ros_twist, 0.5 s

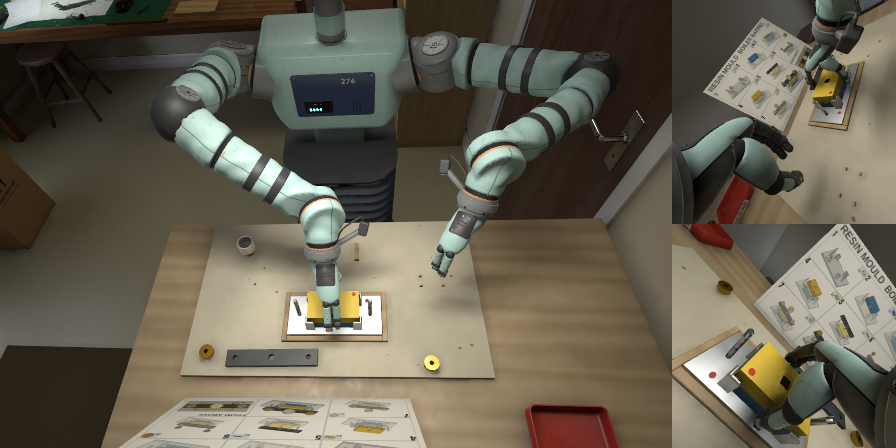R 567 2 942, 0 1 -100, 100 1 0, 69, tips 12 0 104, 20 80 105, 5 81 105. L 519 212 1031, 0 0 -100, -86 50 0, 26, tips 12 -20 104, 20 -58 105, 6 -58 106. Base. Camera 907 63 1683, -59 -7 -81, -2 100 -7

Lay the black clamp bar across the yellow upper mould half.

right_twist: {linear: {x: 0.038, y: -0.051, z: 0.111}, angular: {x: 0.00, y: 0.00, z: 0.00}}
right_gripper: {position: 0.051}
right_thumb: {thumb_x: 0.000, thumb_y: 0.018, thumb_z: 0.000}
right_index: {index_x: 0.000, index_y: -0.018, index_z: 0.000}
right_middle: {middle_x: 0.000, middle_y: -0.016, middle_z: 0.000}
left_twist: {linear: {x: -0.001, y: 0.001, z: 0.000}, angular: {x: 0.00, y: 0.00, z: 0.00}}
left_gripper: {position: 0.026}
left_thumb: {thumb_x: 0.000, thumb_y: 0.000, thumb_z: 0.000}
left_index: {index_x: 0.000, index_y: 0.000, index_z: 0.000}
left_middle: {middle_x: 0.000, middle_y: 0.000, middle_z: 0.000}
cmd_vel: {linear: {x: 0.000, y: 0.000}, angular: {z: 0.000}}
